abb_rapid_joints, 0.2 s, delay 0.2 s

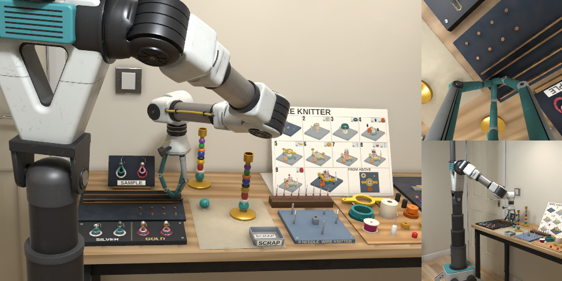R joints 49 38 -78 99 55 -83 21, 522 -172 20, -1 -4 -100, 77 63 -3, 0, tips 0 0 196, 5 1 199, 0 6 199. Torso joints 521. Base. Camera -911 -409 720, 94 9 -33, 12 -99 7
MoveAbsJ [49.0,38.0,-78.0,99.1,55.1,-83.5,21.1], vmax, fine, tool0;
g_MoveTo 0.0;
Set_thumb [0.0,-0.3,195.6];
Set_index [5.2,1.4,199.3];
Set_middle [0.5,6.3,198.7];
Set_torso [521.2];
Set_base [0.0,0.0,0.0];

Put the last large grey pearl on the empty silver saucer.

MoveAbsJ [50.2,40.3,-77.3,101.2,57.3,-83.0,14.7], vmax, fine, tool0;
g_MoveTo 0.7;
Set_thumb [0.0,-6.6,196.7];
Set_index [3.3,-3.7,195.1];
Set_middle [1.3,3.9,195.0];
Set_base [-0.1,0.0,0.0];
